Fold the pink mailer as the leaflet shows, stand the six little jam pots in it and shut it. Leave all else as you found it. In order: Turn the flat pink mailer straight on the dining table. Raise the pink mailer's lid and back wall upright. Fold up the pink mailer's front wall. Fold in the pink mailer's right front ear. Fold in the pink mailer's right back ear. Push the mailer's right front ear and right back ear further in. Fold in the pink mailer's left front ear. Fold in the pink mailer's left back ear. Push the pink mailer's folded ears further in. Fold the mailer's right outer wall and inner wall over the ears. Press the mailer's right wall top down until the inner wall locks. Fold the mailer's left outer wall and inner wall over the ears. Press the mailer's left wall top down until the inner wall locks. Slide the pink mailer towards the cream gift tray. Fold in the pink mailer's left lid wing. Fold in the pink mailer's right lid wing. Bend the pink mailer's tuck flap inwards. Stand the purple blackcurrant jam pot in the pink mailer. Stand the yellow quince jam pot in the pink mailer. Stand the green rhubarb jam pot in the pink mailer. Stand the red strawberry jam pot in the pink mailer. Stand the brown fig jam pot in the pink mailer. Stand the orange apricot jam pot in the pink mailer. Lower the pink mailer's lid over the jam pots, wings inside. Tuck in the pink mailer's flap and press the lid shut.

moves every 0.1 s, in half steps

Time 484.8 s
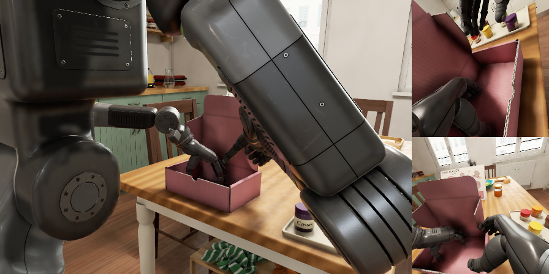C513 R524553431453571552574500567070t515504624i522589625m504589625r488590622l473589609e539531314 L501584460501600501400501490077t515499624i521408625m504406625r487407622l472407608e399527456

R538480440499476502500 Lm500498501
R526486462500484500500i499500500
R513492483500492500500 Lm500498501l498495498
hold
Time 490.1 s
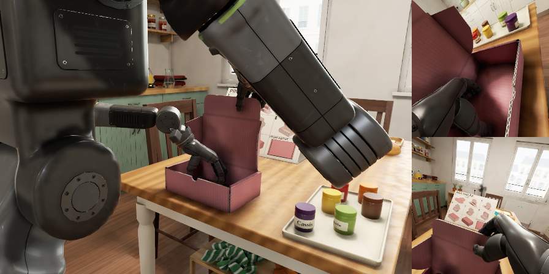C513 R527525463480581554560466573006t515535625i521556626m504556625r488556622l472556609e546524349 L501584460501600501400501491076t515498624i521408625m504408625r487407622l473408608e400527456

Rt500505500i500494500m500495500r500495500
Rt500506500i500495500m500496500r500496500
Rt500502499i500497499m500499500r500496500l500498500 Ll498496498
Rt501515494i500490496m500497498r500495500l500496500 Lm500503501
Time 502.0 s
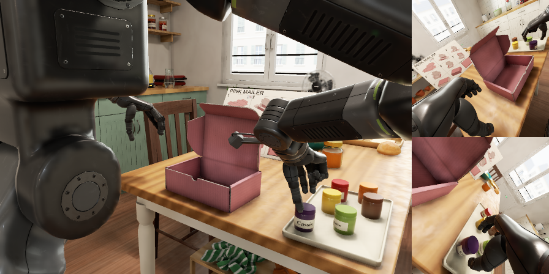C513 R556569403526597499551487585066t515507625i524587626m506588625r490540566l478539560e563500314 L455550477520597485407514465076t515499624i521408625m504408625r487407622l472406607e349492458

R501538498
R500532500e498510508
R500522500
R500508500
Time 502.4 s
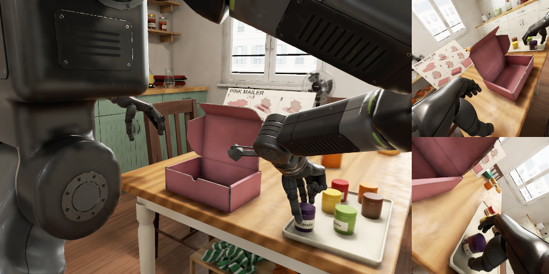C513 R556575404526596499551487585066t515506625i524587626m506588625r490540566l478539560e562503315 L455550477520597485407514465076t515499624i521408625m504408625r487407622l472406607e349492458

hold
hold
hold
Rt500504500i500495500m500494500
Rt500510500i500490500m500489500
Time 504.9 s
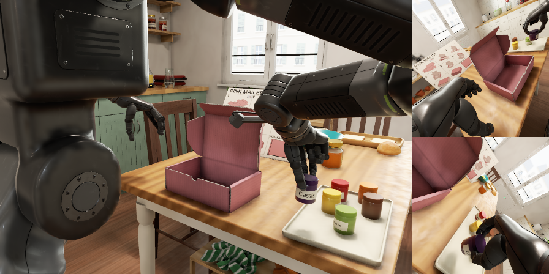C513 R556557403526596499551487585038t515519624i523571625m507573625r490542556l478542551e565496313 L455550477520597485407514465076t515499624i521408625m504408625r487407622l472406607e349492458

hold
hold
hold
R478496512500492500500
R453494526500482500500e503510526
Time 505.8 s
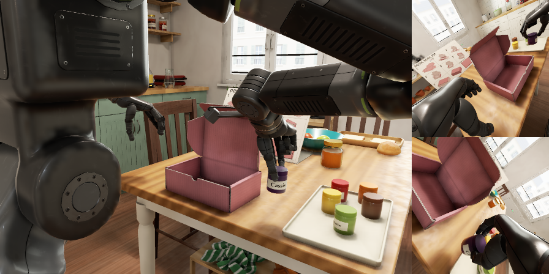C513 R539555413526596505530487594038t515519624i523571625m507573625r490543556l478542551e565500323 L455550477520597485407514465076t515499624i521408625m504408625r487407622l472406607e349492458

R408494565502470501500e486534583
R412498572501478502500e481536594
R417500578499482502500e475534601
R423504577500484500500e469530599
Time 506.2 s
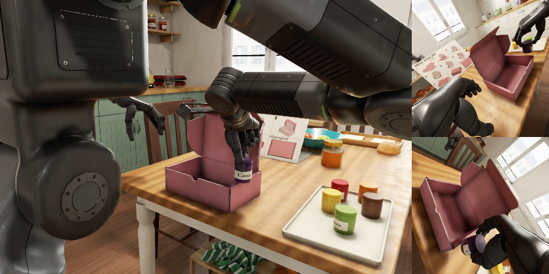C513 R521555427524597510514487598038t515519624i523571625m507573625r490543556l478542551e561507340 L455550477520597485407514465076t515499624i521408625m504408625r487407622l472406607e349492458

R439518572500486500500
R459538563502490501500
R488556547
R510562536502498501500
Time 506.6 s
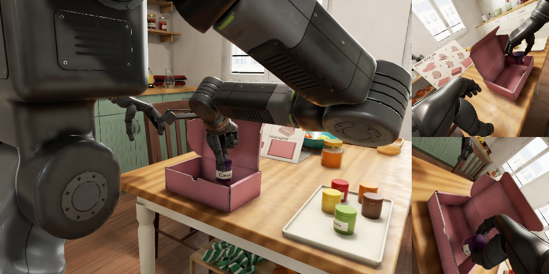C513 R512561440523597511507487599038t516519624i523571625m507573626r490543556l478542551e555512353 L455550477520597485407514465076t515499624i521408625m504408625r487407622l472406607e349492458

R528554531
R534540533
R534530535e498496514
R528526531e497496516
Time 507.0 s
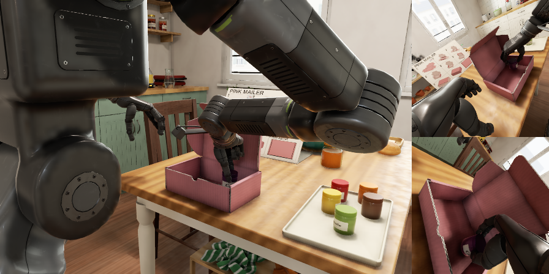C513 R518571447523597511507487599038t516519624i523571625m507573625r490543556l478542551e553514355 L455550477520597485407514465076t515499624i521408625m504408625r487407622l472406607e349492458

R517524520
R508524507
R502516499
Rt500513498i500494499m499492498
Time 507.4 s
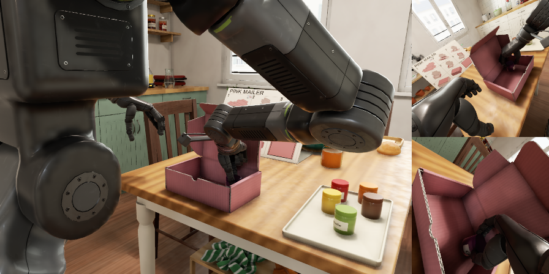C513 R520575449523597512507486599038t515519624i523571625m507573625r490543556l478542551e553515356 L455550477520597485407514465076t515499624i521408625m504408625r487407622l472406607e349492458

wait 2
Rt500507499i499497500m500496499
Rt501500500i499500500m501500500
Rt500499500i500501500m500501500
Rt500499500i500502500m500502500
Rt500498500i500502500m500502500
Rt500497500i500503500m500503500
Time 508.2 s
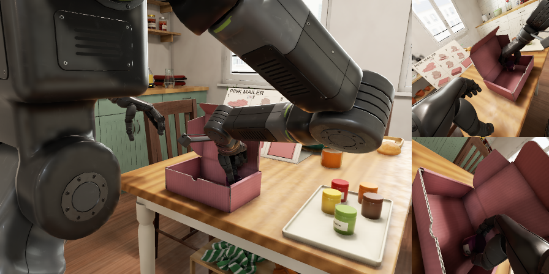C513 R520575449523597512507486599043t516517624i524573626m506576626r490543556l478542551e553515356 L455550477520597485407514465076t515499624i521408625m504408625r487407622l472406607e349492458

Rt500493500i500508500m500507500r500498504l500499503
Rt500495500i500508500
Rr500498507l501498506
Rl500499503
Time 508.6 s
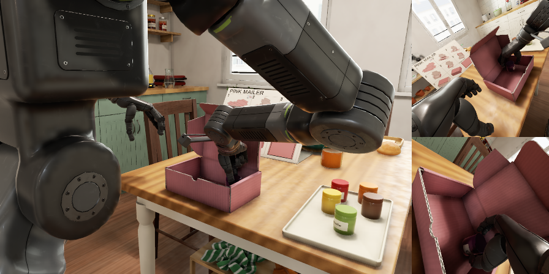C513 R520575449523597512507486599056t515511624i524581626m506582626r490541562l478540556e553515356 L455550477520597485407514465076t515499624i521408625m504408625r487407622l472406607e349492458

R499488498r500500504
R497468495r500500502l500500502
R490452485t500501500r500500502
R477448470
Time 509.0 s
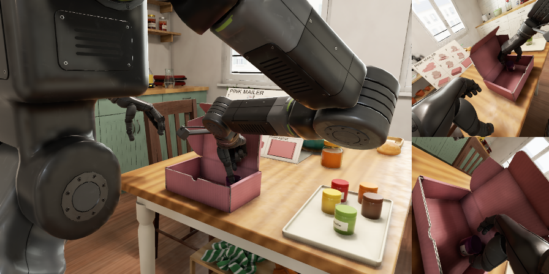C513 R519569448523597512507486599056t515511624i524582626m506582626r490541565l478540558e554513355 L455550477520597485407514465076t515499624i521408625m504408625r487407622l472406607e349492458

R475452451496498501500r500500501l501500501
R486456433492498506500l501500501
R513464420485496510500e539458451
R544474415477494516500l500499501
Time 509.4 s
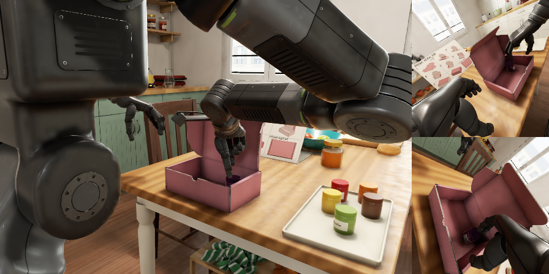C513 R518562435519598506505493600055t515512624i524582626m506582626r490541566l479540559e558510349 L455550477520597485407514465076t515499624i521408625m504408625r487407622l472406607e349492458

R568480416472492519500
R581484417469492520500
R591486433473500519500
R604488460481514513500
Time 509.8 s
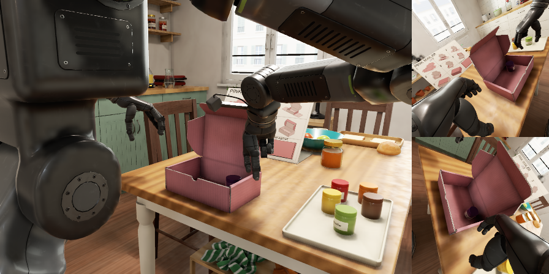C513 R533559420507599488503511599055t515512624i524582626m506582626r490540566l478539559e566497334 L455550477520597485407514465076t515499624i521408625m504408625r487407622l472406607e349492458

R614490488491528508500
R619494506497536503500e508472486
R618496516498540501500e506482495
R618496518500540500500e503490505
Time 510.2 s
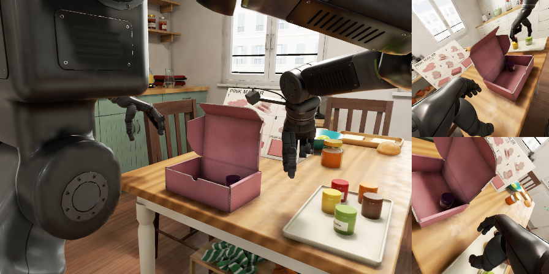C513 R555558421501599485525515596055t515512624i524582626m506582626r490540566l478539559e568491330 L455550477520597485407514465076t515499624i521408625m504408625r487407622l472406607e349492458

R616496517500540500500e502496509
R612494516501538498500
R599494517501534498500
R580494513501528498500
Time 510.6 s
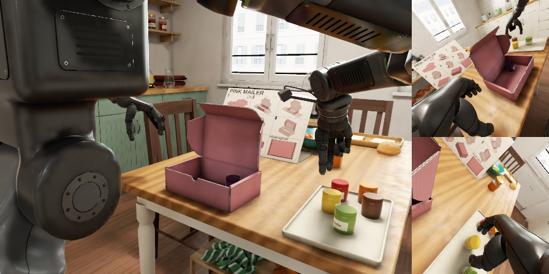C513 R576558424497599485548515587055t515512624i524582626m506582626r490540566l478539559e569491332 L455550477520597485407514465076t515499624i521408625m504408625r487407622l472406607e349492458

R550498506501518498500
R522498502
hold
R501498498500500500500
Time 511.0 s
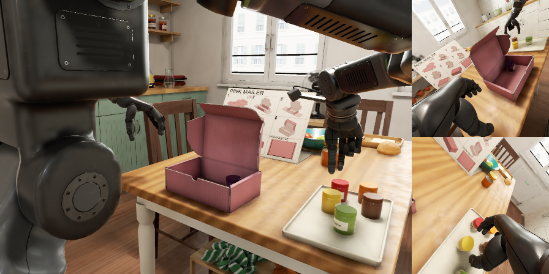C513 R580557425497599485553514584055t515512624i524582626m506582626r490540566l478539559e569491333 L455550477520597485407514465076t515499624i521408625m504408625r487407622l472406607e349492458

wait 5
R499498498
hold
hold
hold
R500516500t500494500i500505500m500505500
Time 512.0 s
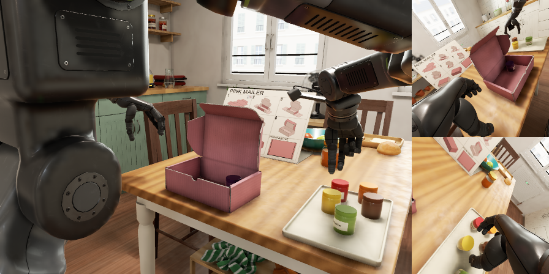C513 R580557424497599485553514584055t515512624i524582626m506582626r490540566l478539559e569491333 L455550477520597485407514465076t515499624i521408625m504408625r487407622l472406607e349492458

R498536499
R498550499i500504500
R500550500
R500548500
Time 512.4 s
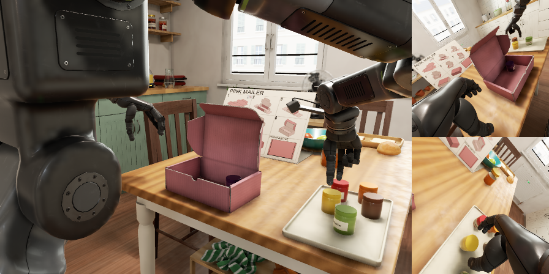C513 R580566425497599485553515584066t515506624i524587626m506587626r490540566l478539559e567494335 L455550477520597485407514465076t515499624i521408625m504408625r487407622l472406607e349492458

R498542499
R498538499
R500532500
R498522499
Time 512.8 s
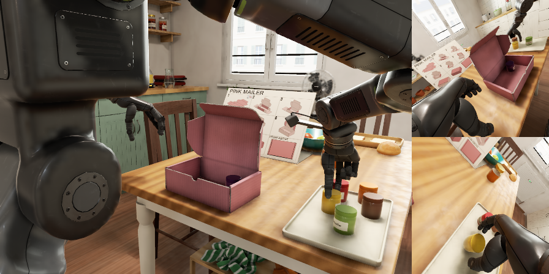C513 R580574425497599485553515584066t515506624i524587626m506587626r490540566l478539559e566498336 L455550477520597485407514465076t515499624i521408625m504408625r487407622l472406607e349492458

hold
hold
hold
Rt500503500i500498500m500497500
R501498498t500509500i500493500m500492500
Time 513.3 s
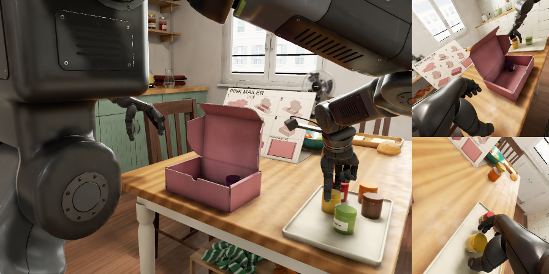C513 R580575425497599485553514584065t515507624i524587626m506586626r490540566l478539559e566499336 L455550477520597485407514465076t515499624i521408625m504408625r487407622l472406607e349492458

Rt500512500i500489500m500488500
Rt500511500i500489500m500487500
Rt500510500i500488500m500492500
Rt500508500i500494500m500500499
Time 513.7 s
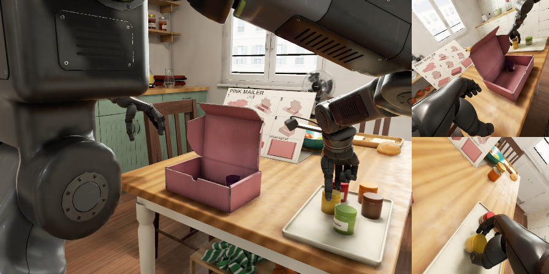C513 R580575425497599485553514584040t515519625i524573626m506574626r490540566l478539559e566499336 L455550477520597485407514465076t515499624i521408625m504408625r487407622l472406607e349492458

Rt500500499i500499500m500497499
Rt500504499i499498499m500494498r500500499l500501499
Rt500507498i499496498m500492498r500500497l501500497
Rt500509499i499496499m500495499l501501497
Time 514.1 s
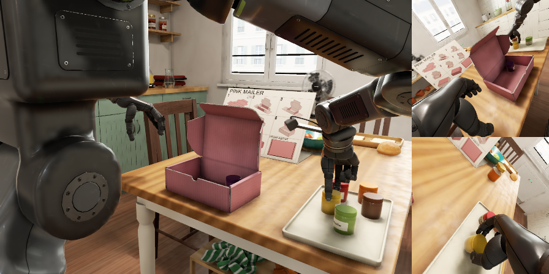C513 R580575425497599485553514584039t515518624i524572625m506572625r490541565l479539558e566499336 L455550477520597485407514465076t515499624i521408625m504408625r487407622l472406607e349492458

R500494500t500510499i500496500m500494499r500500497
R500476500i500496500r500500497l501501498e506484495
R501452498l500500498e510474495
R501432498r500500497l500500498e512466487
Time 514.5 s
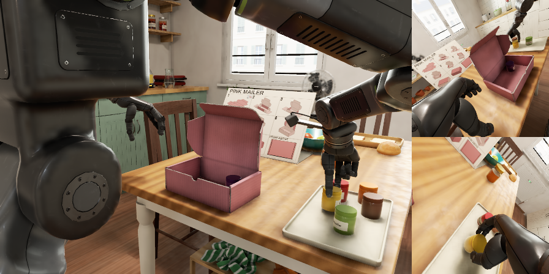C513 R580571425497599485553514584038t515519625i524572626m506573626r490540561l479540555e567496336 L455550477520597485407514465076t515499624i521408625m504408625r487407622l472406607e349492458

R498424499
R500430500t501511498i499495499m500493498r500501497l500501498
R500442500t501512498i499495499m500492498l500501498
R501466498t501513498r500501498l500501498
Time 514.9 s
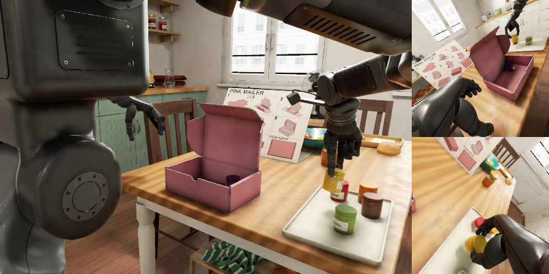C513 R580559425497599485553514584037t516520624i524570625m506573626r490541558l478541553e568491334 L455550477520597485407514465076t515499624i521408625m504408625r487407622l472406607e349492458

R500484500m500491497r500501498
Rl500501499
Rr499501499
hold
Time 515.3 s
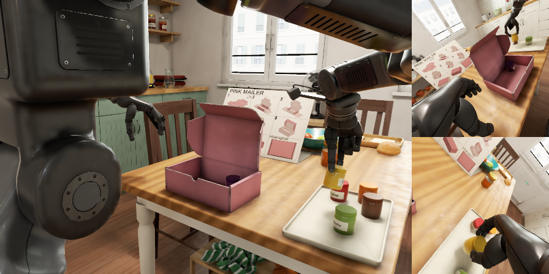C513 R580557425497599485553514584035t516520625i523568625m506573626r490542556l478542551e569490334 L455550477520597485407513465076t515499624i521408625m504408625r487407622l472406607e349492458

R487496496500496500500
R462496493500488500500
R433494487500478500500
R409494484500468500500t499512497i500498499r500501500
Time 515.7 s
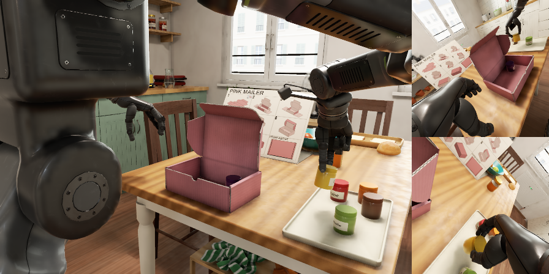C513 R572556424498599485544514588035t516520625i523568625m506573626r490542556l478542551e569490332 L455550477520597485407513465076t515499624i521408625m504408625r487407622l472406607e349492458

R393492481500462500500
R387492481500460500500
R387492479500460500500e501496498
R387492479499460502500
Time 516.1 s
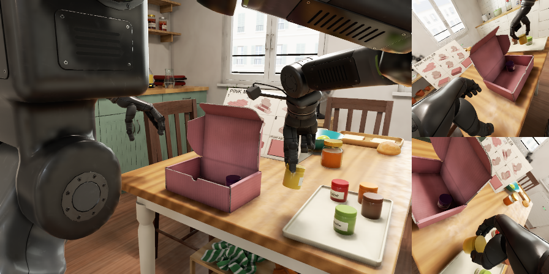C513 R550555420503599485520514597035t516520624i524568625m506573626r490543556l478542551e568491329 L455550477520597485407514465076t515499624i521408625m504408625r487407622l472406607e349492458

R387492486499462502500
R388492496499462502500
R392496518499462502500
R404498545499466502500
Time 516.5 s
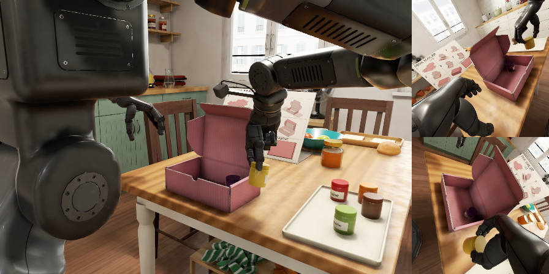C513 R529554421506599486494514599035t516520624i524568625m506573626r490543556l478542551e568493334 L455550477520597485407514465076t515499624i521408625m504408625r487407622l472406607e349492458

R414502566500470500500
R419502578500472500500e475514605
R429514571500474500500
R449536554500480500500
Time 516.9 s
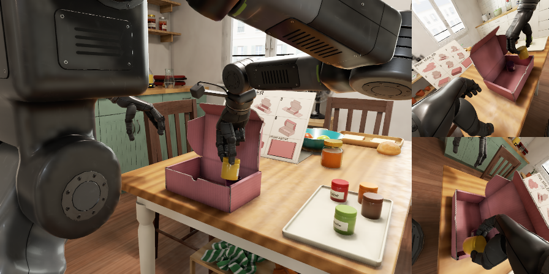C513 R514557435509599487476515596035t516520624i524568625m506573626r490543556l478542551e564496353 L455550477520597485407514465076t515499624i521408625m504408625r487407622l472406607e349492458

R472558531
R492568514502496501500
R499566502
R502554499t499512498i500499500
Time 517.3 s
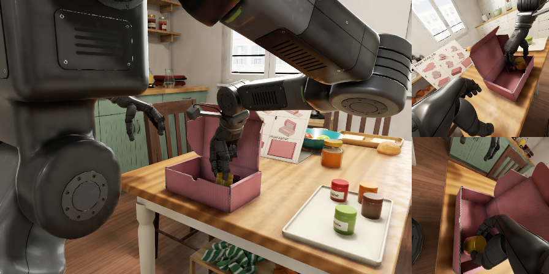C513 R512569438509599487473515595035t516520624i524568625m506573626r490543556l478542551e559503358 L455550477520597485407513465076t515499624i521408625m504408625r487407622l472406607e349492458

R501540498
R501532498
R501522498
R501512496
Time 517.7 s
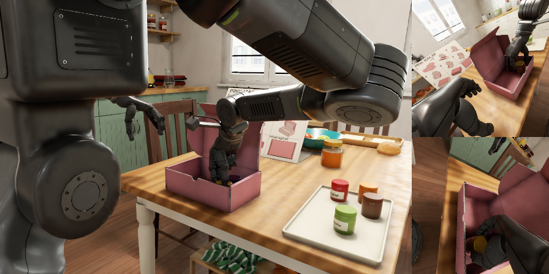C513 R512574439509599488473514595036t516519624i524568625m506572625r490543556l478542551e557506358 L455550477520597485407514465076t515499624i521408625m504408625r487407622l472406607e349492458

hold
hold
hold
Rt499506499m500496499
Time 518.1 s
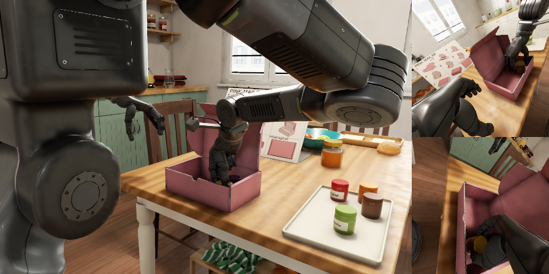C513 R512575439509599488473514595036t516519624i524568625m506571624r490543556l478542551e557506357 L455550477520597485407514465076t515499624i521408625m504408625r487407622l472406607e349492458

Rt500501500m500499500
Rt500499500i500501500m500501500
Rt500499500i500502500m500502500
Rt500499500i500503500m500503500
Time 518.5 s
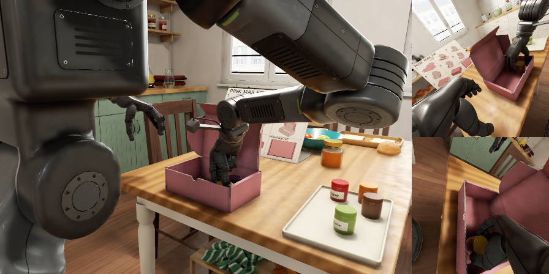C513 R512576438509599488473514595040t516516624i524569625m507573624r490543556l478542551e557506357 L455550477520597485407514465076t515499624i521408625m504408625r487407622l472406607e349492458

Rt500498500i500504500m500503500
Rt500493500i500511501m500507501r500498503l501498502
Rt499495500m500507501r500497504l500499503
Rt499498500i500507500r500498507l501498505
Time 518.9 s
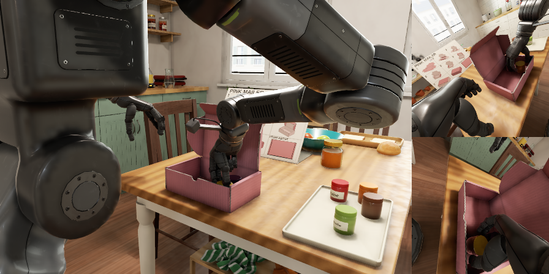C513 R512576438509599487473515595054t515511624i524580626m507581625r490540560l478541553e557506357 L455550477520597485407514465076t515499624i521408625m504408625r487407622l472406607e349492458

Rl500499504
Rr500500504l500500502
Rl500500502
R501488498r500500502
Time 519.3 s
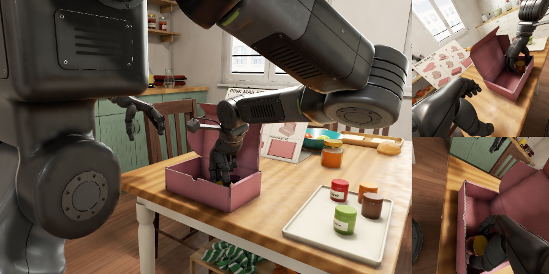C513 R512575438509599487473515595055t515512624i524581625m507582626r490540565l478540557e557506357 L455550477520597485407514465076t515499624i521408625m504408625r487407622l472406607e349492458

R499468496
R502448494l501500501e515472500
R506434493502504499500e520466495
R517438484507512498500l500500501
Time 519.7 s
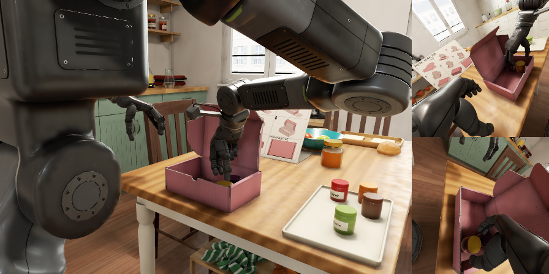C513 R513566438510599489475513596055t515512624i524581625m507582626r490540566l479540559e560502357 L455550477520597485407514465076t515499624i521408625m504408625r487407622l472406607e349492458

R529456467512522495500
R541474452517530491500
R545486446520534489500
R545490446520534489500
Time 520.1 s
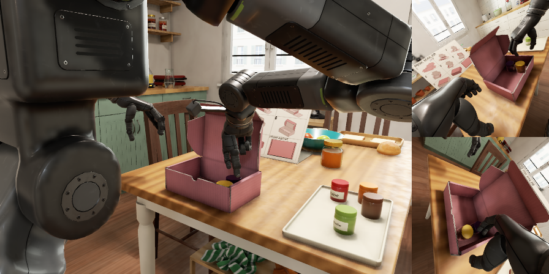C513 R520561430514599498495503600055t515512624i524581625m507582626r490540566l478540559e563502345 L455550477520597485407514465076t515499624i521408625m504408625r487407622l472406607e349492458

R542492448519534491500
R545492446520534489500
R549492448518534489500
R561492449515534490500e503494434
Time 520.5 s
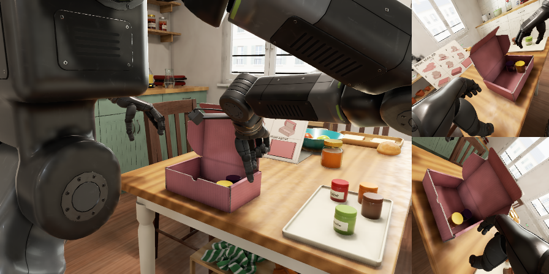C513 R530559420521598506517490598055t515512624i524581625m507582626r490540566l478540559e563504331 L455550477520597485407514465076t515499624i521408625m504408625r487407622l472406607e349492458

R579494450512536493500e504482437
R595494455507534496500
R604496460503532497500
R609496463501532498500
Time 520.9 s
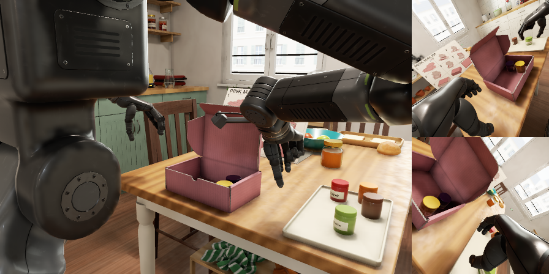C513 R548558411525597506538484591055t515512624i524581625m507582626r490540566l478540559e564500319 L455550477520597485407514465076t515499624i521408625m504408625r487407622l472406607e349492458

R613496464498532499500
R611494464500530500500
R608494465500530500500e505466468
R594496469500526500500
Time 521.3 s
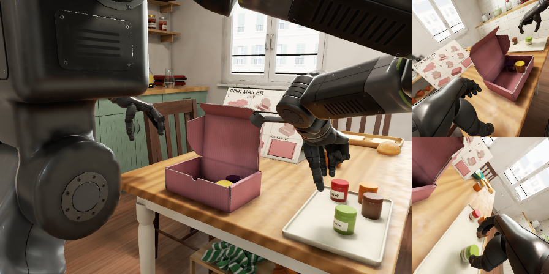C513 R569558404525597501556485581055t515512624i524581625m507582626r490540566l478540559e565494311 L455550477520597485407514465076t515499624i521408625m504408625r487407622l472406607e349492458

R576496476500522500500
R548496485500514500500
R523498492
hold
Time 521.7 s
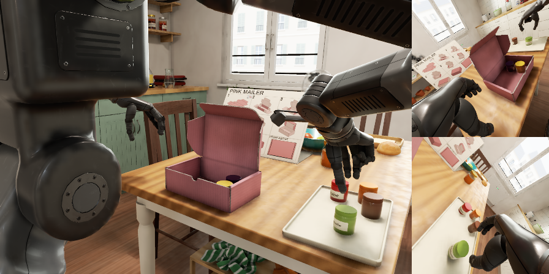C513 R577557401525597499563485576055t515512624i524581625m507582626r490540566l478540559e565491309 L455550477520597485407514465076t515499624i521408625m504408625r487407622l472406607e349492458

hold
hold
R500518500t500495500i500506500m500506500
R500536500
R499552498
